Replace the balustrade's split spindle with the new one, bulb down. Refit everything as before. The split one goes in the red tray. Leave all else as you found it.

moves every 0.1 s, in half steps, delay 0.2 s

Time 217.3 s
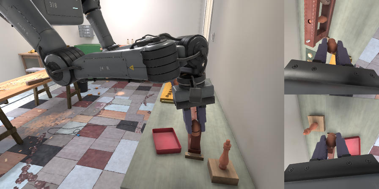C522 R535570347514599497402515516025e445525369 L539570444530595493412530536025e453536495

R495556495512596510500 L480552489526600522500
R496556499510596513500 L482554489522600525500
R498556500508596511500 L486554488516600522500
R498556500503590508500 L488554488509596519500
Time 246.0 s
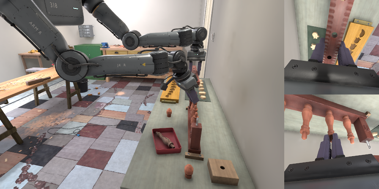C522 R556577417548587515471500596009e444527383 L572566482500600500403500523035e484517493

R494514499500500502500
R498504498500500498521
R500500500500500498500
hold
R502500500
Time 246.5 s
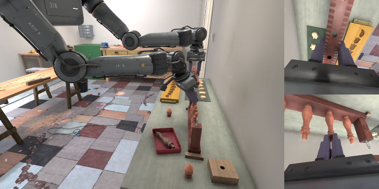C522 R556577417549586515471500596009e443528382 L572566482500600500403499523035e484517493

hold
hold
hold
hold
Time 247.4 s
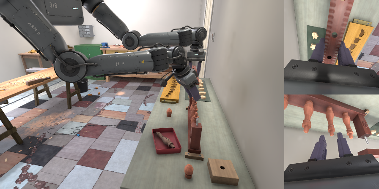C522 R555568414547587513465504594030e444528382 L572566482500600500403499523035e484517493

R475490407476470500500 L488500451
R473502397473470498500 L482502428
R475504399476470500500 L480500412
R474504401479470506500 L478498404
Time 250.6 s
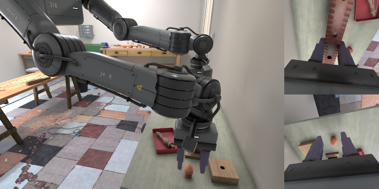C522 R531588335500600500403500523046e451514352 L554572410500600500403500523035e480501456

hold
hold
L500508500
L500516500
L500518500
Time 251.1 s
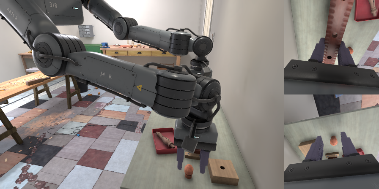C522 R531588335500600500403500523046e451514352 L554572410500600500403500523035e480501456

L502518500
L502518500
L500516498
L500510498
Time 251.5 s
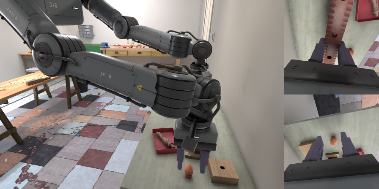C522 R531588335500600500403500523046e451514352 L554577410500600500403500523035e481499456

hold
hold
L500502502500500500521
hold
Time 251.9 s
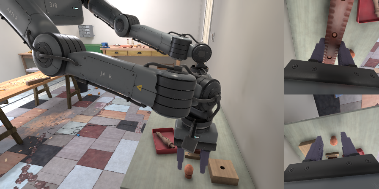C522 R531588335500600500403500523046e451514352 L554578410500600500403500523035e482498456

hold
L500502500
hold
hold
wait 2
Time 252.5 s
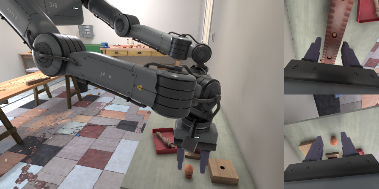C522 R531588335500600500403500523046e451514352 L554579410500600500403500523056e482498456

L500478500
L497458505500504500500
L484458525500518500500
L463470549500532502500
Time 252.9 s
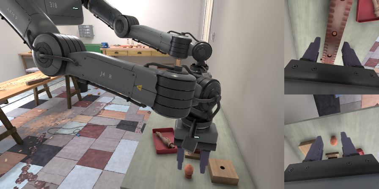C522 R531588335500600500403500523046e451514352 L554574410501600500403501524056e480501456

L446486566500540502500
R501500504 L439496573502542500500
R506504525 L437506575502544500500
R512510549 L439514575500544502490
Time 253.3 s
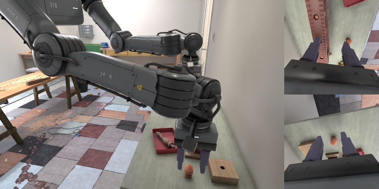C522 R531588335500600500403500523046e451514352 L544569423501600500413501549056e471521471

R513522553 L448534567500542502500
R510528539500502500500 L460558553502542502500
R503518518 L475576530502542502500
R503504506 L490582512500538500500
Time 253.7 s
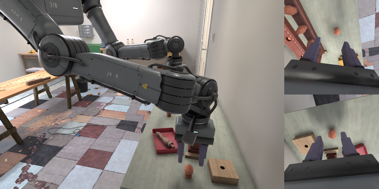C522 R533592345500600500403500524046e452515356 L533577437500600500433500574049e460532485

L496570503500522500500
L500552502500508500500
L502526500
hold
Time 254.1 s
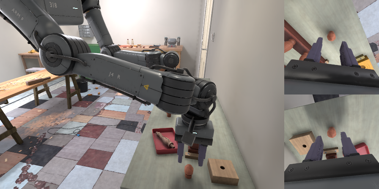C522 R534593346500600500403500524046e453515356 L532593439500600500448500586046e455534483

hold
L500500502
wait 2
R500528502 L500528500
R500554502 L500554500
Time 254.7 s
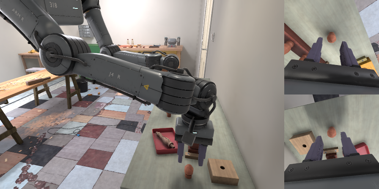C522 R534593346500600500403500524046e453515356 L532593438500600500448500586046e455534483

R498558500 L498558500
R500546498 L500546498
R502526500 L500526500
L500508500
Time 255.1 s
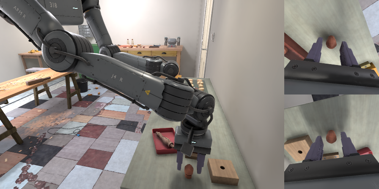C522 R534604346500600500403500524046e456512357 L531604439500600500448499585046e454533480

R500500500
R500500498500500500460 L500500498500500500460
R500500498500500500460 L500500498500500500460
R500498500500500500460 L500498500500500500460
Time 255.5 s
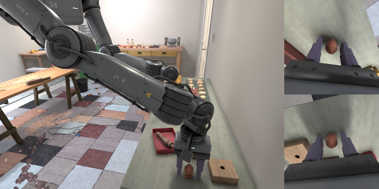C522 R534605346500600500403500524046e456512357 L531605438500600500448500585046e454533480

L500498500500500500460
R500500500500500500460 L500500500500500500471
R500500500500500500471
hold
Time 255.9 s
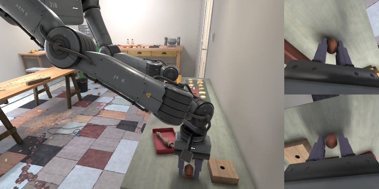C522 R534605346500600500403500524025e456512357 L531605438500600500448500585025e454533480

hold
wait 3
R500476502 L500474500
R502448502500496500500 L502444502500494500500
R502422500500484498500 L505420507500470500500
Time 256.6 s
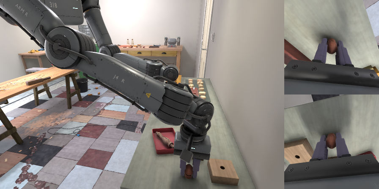C522 R534604346500600500403500524024e455513357 L531604438500600500448500585025e454533481

R502406500499468494500 L508408515500442500500
R504400497494450489500e482518499 L513404518500420500500
R506400499491438483500e484522511 L518406521500404500500
R510404513489434484500e495518533 L526410522500396502500
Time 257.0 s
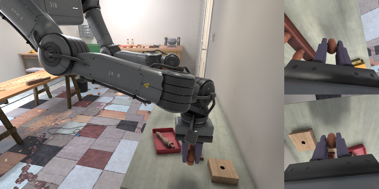C522 R534586346504600499400504506024e451516356 L533586440501600500425500566025e458533486

R517412530490434489500e515506556 L538416522500396502500
R528436558492434501500e537488565 L564434520500396500500
R534462582494434513500e550470559 L584458517500396500500
R536484593497434521500e553458542 L593478511500398500500
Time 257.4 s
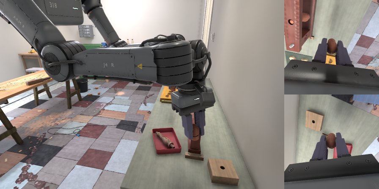C522 R538565352515599497413512453024e453518366 L542566446500600500401500484025e472526490

R535496590502436522500e552446522 L595494509500400498500
R525510567503448516500 L572510505500416498500
R515520540501464508500 L545520501502438500500
R503518518500482502500 L518520501502468500500
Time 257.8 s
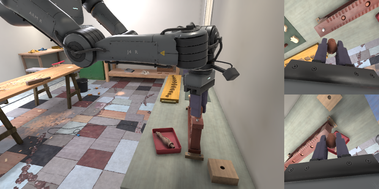C522 R545564370501600500442500418024e464507371 L561564448500600499437499422025e484511476

L506508499502490498500
hold
R500500498500500500500
R500500498500492500500 L500502502500496500500
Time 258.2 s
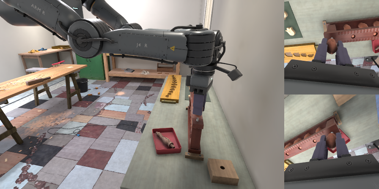C522 R545566372500600500449500414024e465506371 L563566448500600500450500414025e485508472

R500504500500460500500 L498506500500468500500
R502508500500424500500 L500508498498440500500
R502510498500410500500 L502512498500434500500
R500512498502410500500 L500514500500442502500
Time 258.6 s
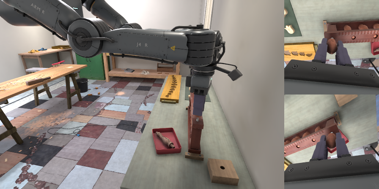C522 R545567372500600500477500403024e466503368 L563568448500600500471500404025e486506470

R498516500502410500500e508484489 L498516500500448502500
R500518500500416500500e505488493 L500514500500454500500
R500512500500448500500 L500508500502472500500
hold
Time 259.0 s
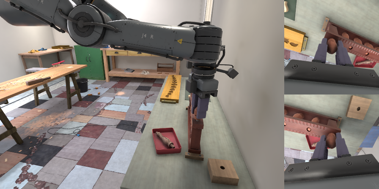C522 R545571372500600500543500410025e468499365 L563571448500600500512500401025e487502466

L498504500500496500500
hold
R500504498500506500500 L498504500500506500500
R500504498500544500500 L500504500500544500500e492522511
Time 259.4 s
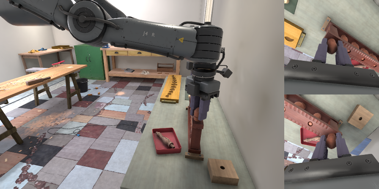C522 R546571372500600500549500413025e469498365 L563571448500600500516500401025e487501466

R500504498500588500500 L500504500500588500500
R500504498500608500500 L500504502500608500500
R500502500500612500500e481536519 L500504502500612500500
R500502500500612500500 L500502502500612500500
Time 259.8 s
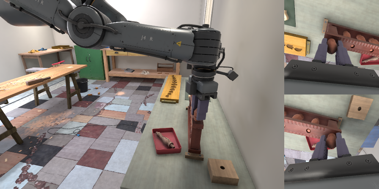C522 R546571372500600500488500401025e467502366 L563571448500600500454500411025e485506469

R500502500500612500500 L500502502500612500500
R500502500500614502500 L500502502500612500500
R500502500500614502500 L500502502500614500500
R500502500500612500500 L500502502500614500500
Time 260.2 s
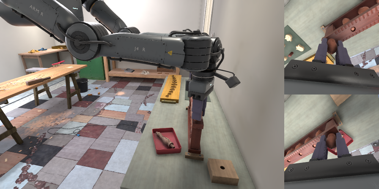C522 R545571372500600500425500434025e462509371 L563571447500600500407500463025e482513475

R500502500500612500500 L500502502500612500500
R500502500500612500500 L500502502500612500500
R500502502500612500500 L500502502500612500500
R502502502500612500500 L500502502502612500500
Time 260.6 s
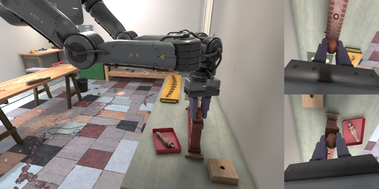C522 R545571372500600500401500510025e458515375 L563571447500600499410500544025e480517479

R502502502502612500500 L500502502502612500500
R502502502502612500500 L502502502500612500500
R502500502500612500500 L502502500500614500500
R502500502500612500500 L502500500502612500500
